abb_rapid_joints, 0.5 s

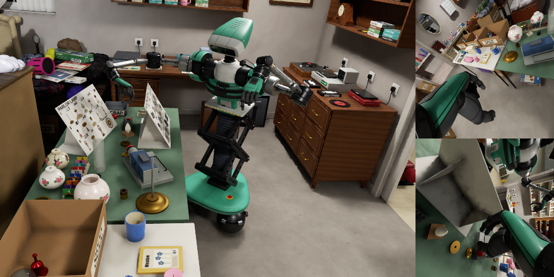R joints 102 68 -94 60 136 -100 -142, 507 -422 970, 37 31 -88, -63 78 1, 22, tips 15 28 125, 24 65 126, 6 65 125, -10 40 66, -21 39 59. L joints 92 74 -48 112 80 -94 34, 478 325 1145, 0 0 -100, -100 -1 0, 37, tips 15 -11 124, 15 -83 126, 6 -43 74, -10 -40 66, -21 -39 60. Torso joints 225. Base. Camera 1822 877 1701, -78 -43 -46, -52 85 8
T_ROB_R: MoveAbsJ [101.5,67.7,-93.7,59.7,136.5,-100.2,-142.2], vmax, fine, tool0;
T_ROB_R: g_MoveTo 22.0;
T_ROB_R: Set_thumb [14.9,28.3,124.5];
T_ROB_R: Set_index [23.7,65.4,125.6];
T_ROB_R: Set_middle [6.0,65.2,125.5];
T_ROB_R: Set_ring [-9.9,40.4,65.5];
T_ROB_R: Set_little [-20.9,38.6,59.5];
T_ROB_L: MoveAbsJ [92.0,74.2,-47.5,112.3,79.8,-94.1,34.2], vmax, fine, tool0;
T_ROB_L: g_MoveTo 37.1;
T_ROB_L: Set_thumb [15.0,-11.0,124.2];
T_ROB_L: Set_index [15.1,-82.8,125.5];
T_ROB_L: Set_middle [6.4,-43.3,74.0];
T_ROB_L: Set_ring [-9.7,-40.0,66.2];
T_ROB_L: Set_little [-21.2,-38.7,59.5];
Set_torso [225.3];
Set_base [0.0,0.0,0.0];

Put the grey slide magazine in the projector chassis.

T_ROB_R: MoveAbsJ [101.5,67.4,-93.7,59.4,136.5,-100.3,-142.3], vmax, fine, tool0;
T_ROB_R: g_MoveTo 21.6;
T_ROB_R: Set_thumb [15.0,28.3,124.6];
T_ROB_R: Set_middle [6.0,64.8,125.0];
T_ROB_R: Set_ring [-10.0,40.6,65.5];
T_ROB_R: Set_little [-21.1,39.2,59.3];
T_ROB_L: MoveAbsJ [92.0,74.1,-47.6,112.1,79.7,-94.1,34.1], vmax, fine, tool0;
T_ROB_L: g_MoveTo 37.3;
T_ROB_L: Set_thumb [14.3,-10.8,124.2];
T_ROB_L: Set_index [15.3,-83.0,125.5];
T_ROB_L: Set_middle [6.4,-43.3,74.1];
T_ROB_L: Set_ring [-9.8,-40.2,65.6];
T_ROB_L: Set_little [-20.9,-38.8,59.6];
Set_base [-78.0,-65.7,0.1];
